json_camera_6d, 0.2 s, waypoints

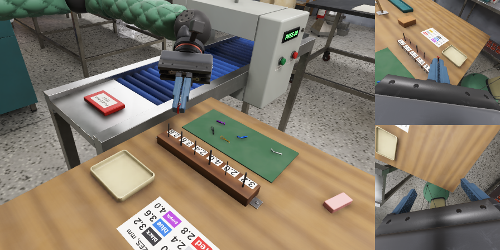R -274 23 207, -5 81 58, -8 58 -81, 110. L -17 -39 515, -14 89 -43, -99 -11 8, 3. Camera 365, 4 -81 -58
{"right": {"position": [-0.274, 0.023, 0.207], "rotation": [0.996, 0.083, -0.036, -0.078, 0.579, -0.812], "gripper": 0.110}, "left": {"position": [-0.017, -0.039, 0.515], "rotation": [-0.026, -0.433, -0.901, -0.990, -0.113, 0.083], "gripper": 0.003}}

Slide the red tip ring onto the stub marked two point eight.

{"right": {"position": [-0.274, 0.022, 0.206], "rotation": [0.996, 0.083, -0.037, -0.078, 0.579, -0.811], "gripper": 0.110}, "left": {"position": [-0.033, -0.029, 0.527], "rotation": [-0.027, -0.551, -0.834, -0.981, -0.144, 0.126], "gripper": 0.000}}
